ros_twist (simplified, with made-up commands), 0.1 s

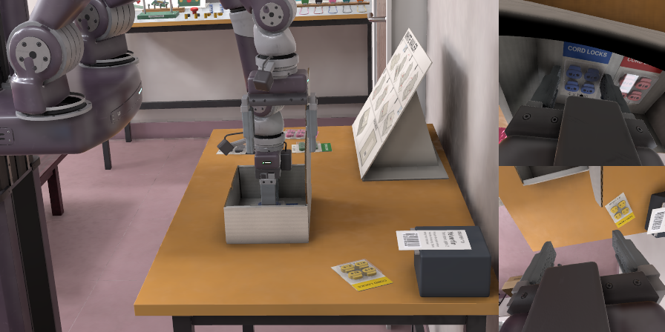R 456 -216 228, 0 1 -100, 100 -1 0, 93. L 410 39 16, -1 0 -100, 0 -100 0, 66. Base. Camera 550 -1542 652, -11 94 -33, 99 9 -5

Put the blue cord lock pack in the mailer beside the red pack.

right_twist: {linear: {x: 0.000, y: 0.000, z: 0.000}, angular: {x: 0.00, y: 0.00, z: 0.00}}
right_gripper: {position: 0.093}
left_twist: {linear: {x: 0.006, y: 0.022, z: 0.262}, angular: {x: 0.00, y: 0.00, z: 0.00}}
left_gripper: {position: 0.066}
cmd_vel: {linear: {x: 0.000, y: 0.000}, angular: {z: 0.00}}
